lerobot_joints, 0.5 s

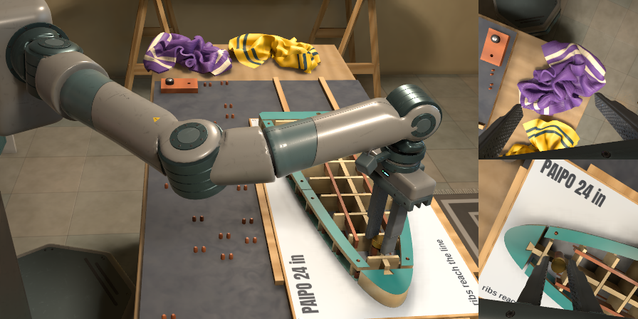R joints 83 85 -66 62 -99 104 165, 424 -832 959, 0 0 -100, 17 99 0, 33. L joints 118 30 -99 85 -67 97 -126, 639 172 1105, 0 0 -100, 0 100 0, 128. Torso joints 622. Base. Camera -235 -1266 1620, 50 66 -56, 81 -58 4
{"right_j1.pos": 82.7, "right_j2.pos": 85.3, "right_j3.pos": -66.1, "right_j4.pos": 61.9, "right_j5.pos": -98.5, "right_j6.pos": 104.2, "right_j7.pos": 165.0, "right_grip.pos": 26, "left_j1.pos": 117.7, "left_j2.pos": 30.1, "left_j3.pos": -99.4, "left_j4.pos": 84.7, "left_j5.pos": -66.8, "left_j6.pos": 96.9, "left_j7.pos": -126.0, "left_grip.pos": 100, "t1.pos": 622.2, "forward.pos": 0.0, "left.pos": 0.0, "turn_left.pos": 0.0}

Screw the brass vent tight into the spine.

{"right_j1.pos": 81.8, "right_j2.pos": 85.6, "right_j3.pos": -65.2, "right_j4.pos": 62.5, "right_j5.pos": -98.5, "right_j6.pos": 103.7, "right_j7.pos": 122.3, "right_grip.pos": 26, "left_j1.pos": 117.7, "left_j2.pos": 30.1, "left_j3.pos": -99.4, "left_j4.pos": 84.7, "left_j5.pos": -66.8, "left_j6.pos": 96.9, "left_j7.pos": -125.9, "left_grip.pos": 100, "t1.pos": 622.2, "forward.pos": -0.1, "left.pos": 0.0, "turn_left.pos": 0.0}
